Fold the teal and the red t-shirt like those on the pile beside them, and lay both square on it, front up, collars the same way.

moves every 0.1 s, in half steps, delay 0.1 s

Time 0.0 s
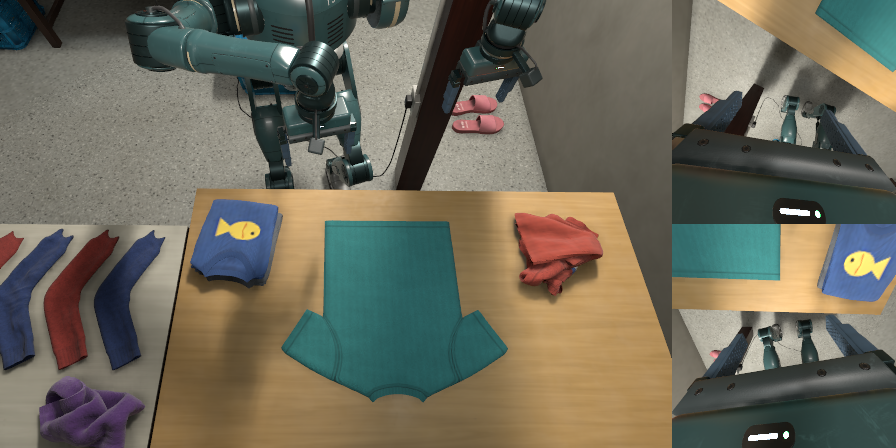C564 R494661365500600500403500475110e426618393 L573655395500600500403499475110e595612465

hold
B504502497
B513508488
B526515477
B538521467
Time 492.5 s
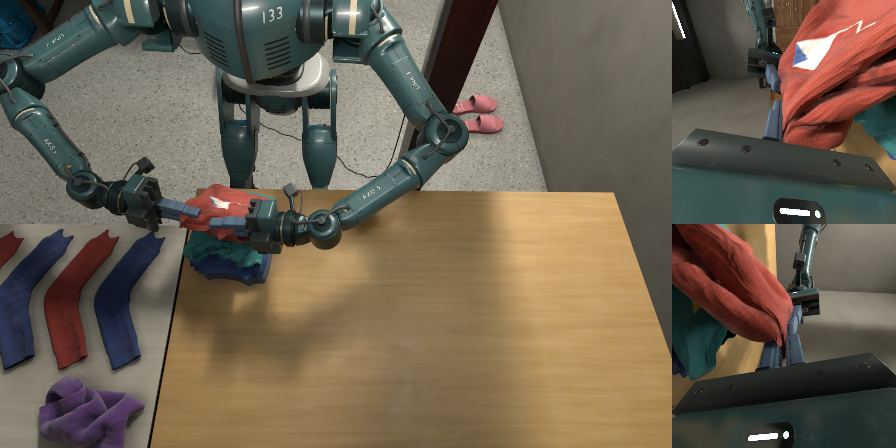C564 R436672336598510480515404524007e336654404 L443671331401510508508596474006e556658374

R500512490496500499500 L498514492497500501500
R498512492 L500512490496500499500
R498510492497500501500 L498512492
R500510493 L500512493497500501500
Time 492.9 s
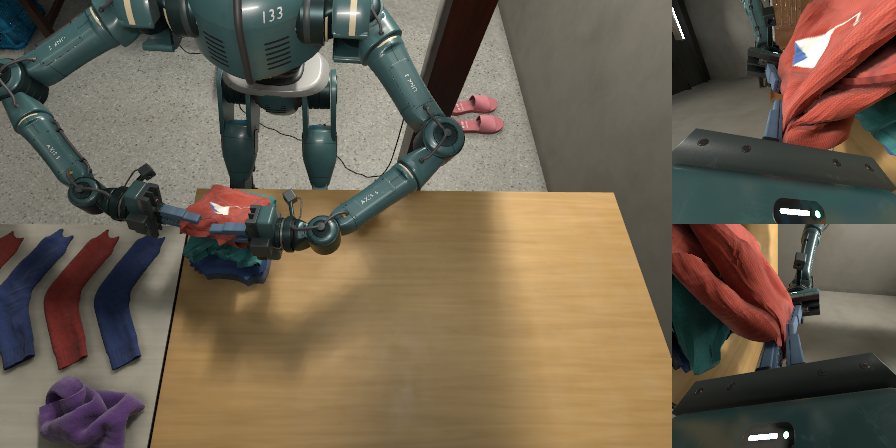C564 R436675334597510480515405526007e337656403 L443674329401510507508595471006e554660373

R500512493499500502500 L500512493
R499512494497502501500 L500512493497500501500
R499510494 L499510494
R499508494 L498508496
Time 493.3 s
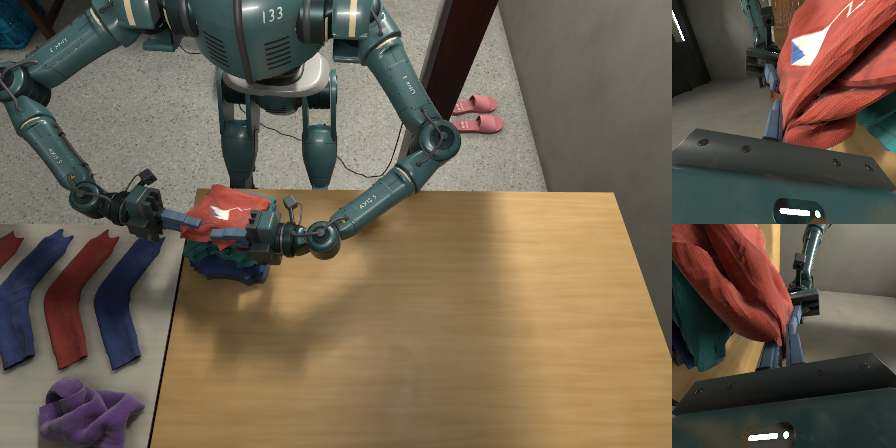C564 R436677333597510479516405528007e338657403 L443676328401510507507595470006e553661373

R499508497 L498506496
R499504497499500502500 L499504497
hold
R500500500
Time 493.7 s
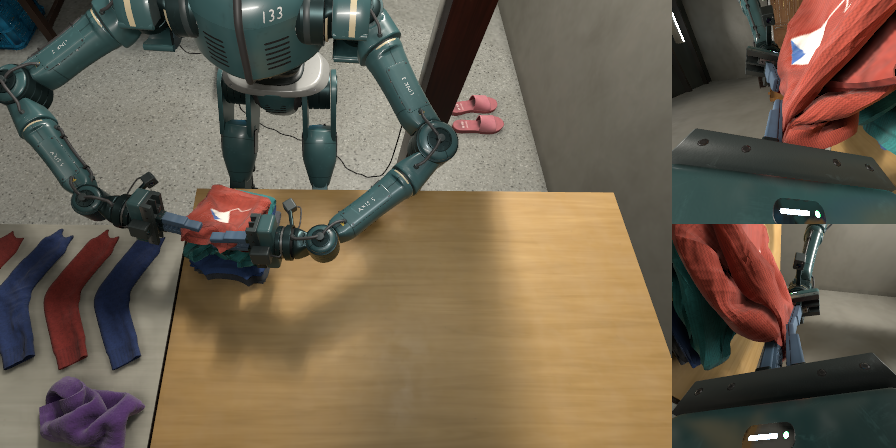C564 R436679332597510479516406529007e338658402 L442678327401510507507595469006e552662373

hold
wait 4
L500502500498500499500
R499504502 L499504502499500497500
R498506503 L499506502499498494500
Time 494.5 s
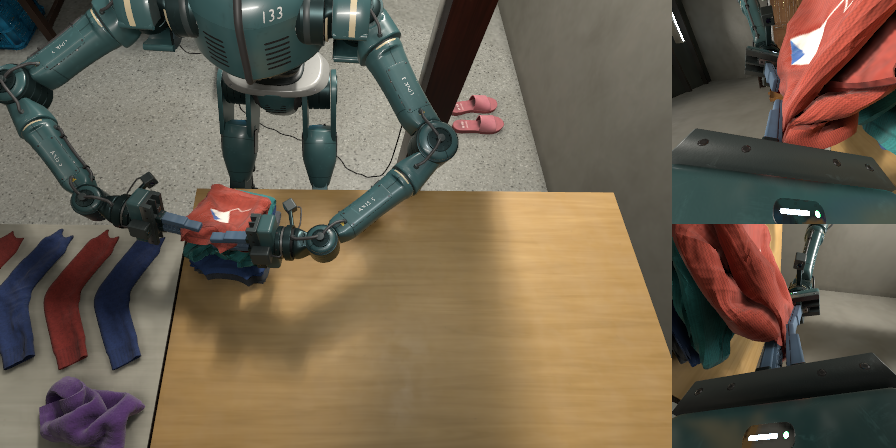C564 R436679332597511479516406529007e338658402 L442678327401510507508595469006e552662373

R498508503502500501500 L498508503500498493500
R498508503501500503500 L498510503501498491500e505478496
R496508502 L498512503502496489500
R496510502501502503500 L499510504502496489500
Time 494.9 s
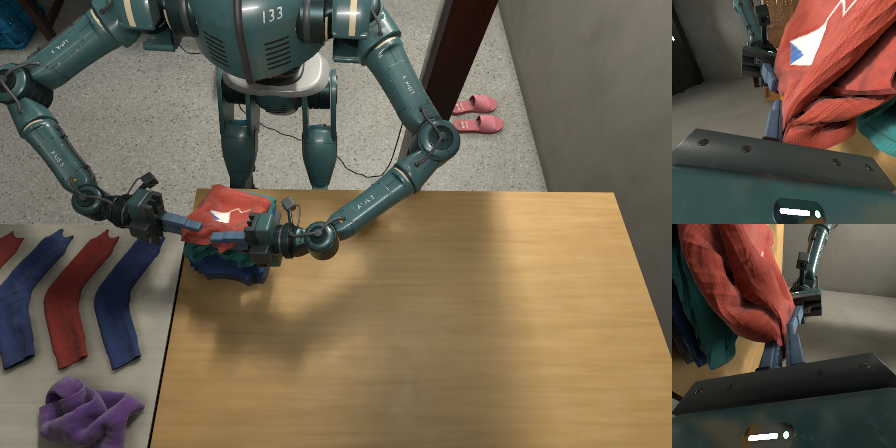C564 R435680333597512479517406528007e338658403 L442680327401515506513594469006e553660372

R496510502 L499512504501498488500
R498510503501500503500 L498512503501498488500
R497508501501500503500 L496514502501498491500
R497508501 L498514503501498491500
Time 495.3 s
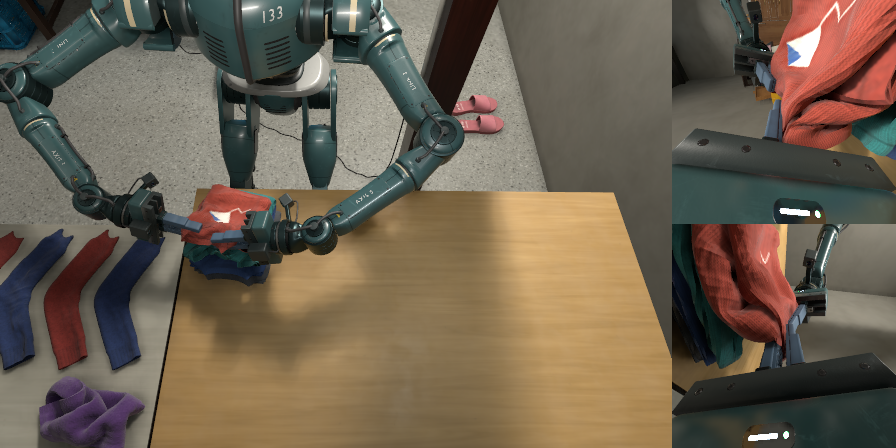C564 R434682333597513478519406528007e337658403 L442682328403523504521593470006e553655371

R497510501501500503500 L498514503500498490500
R497510501 L498512503500498490500
R499508502501502503500 L498512503501496491500
R499508502 L499514502500496490500
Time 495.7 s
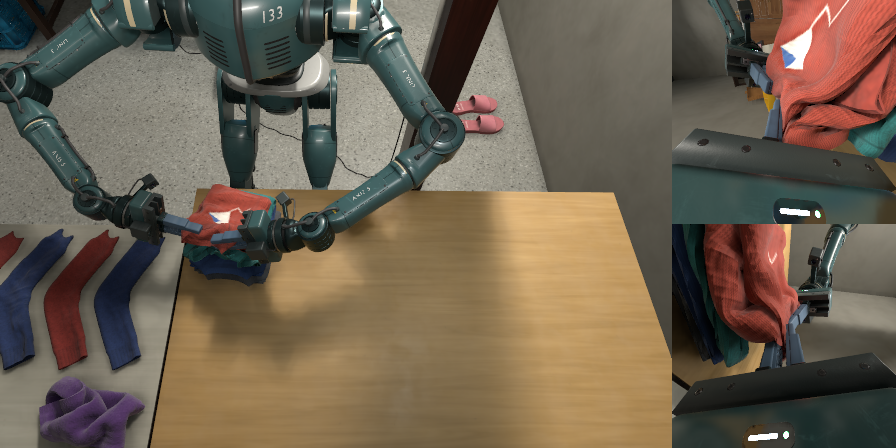C564 R434684333596515478521406528007e337658404 L441685329405530502528592471006e553653371

R499508502501500503500 L499514502500498490500
R497508501501500503500 L499512502498498492500
R498508499 L499514502498498492500
R499508502501502503500 L499514502500498493500
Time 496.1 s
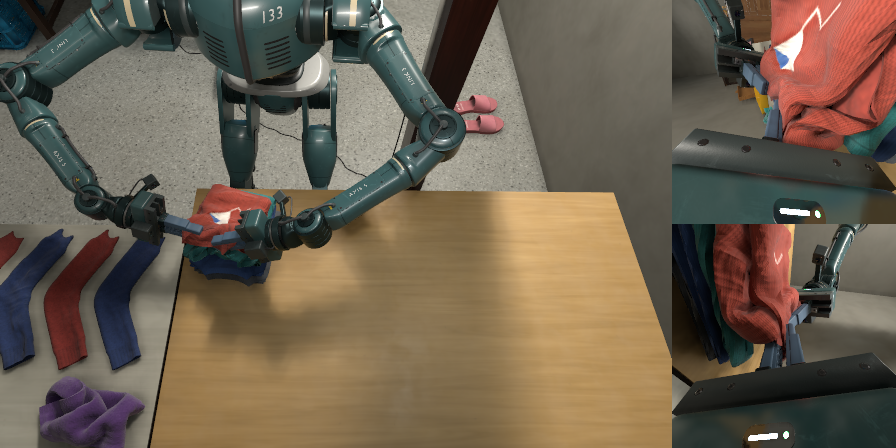C564 R433686334596517478523407527007e337658404 L441688329407537499535589471006e552649369

R499508502 L497512501500498493500
R498508499 L499512502500498493500
R500508500502500501500 L500512500500498493500
R500506500501500503500 L500514500498498492500
